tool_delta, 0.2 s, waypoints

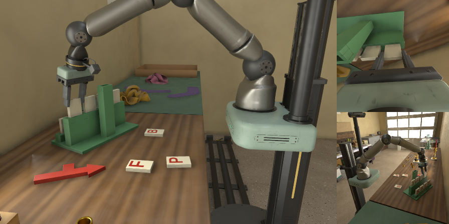R -318 214 815, -22 97 14, -52 0 -86, 49. Base. Camera 374, 0 30 96, 100 0 0

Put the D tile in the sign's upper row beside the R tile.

R501500505500500500490 B500500500
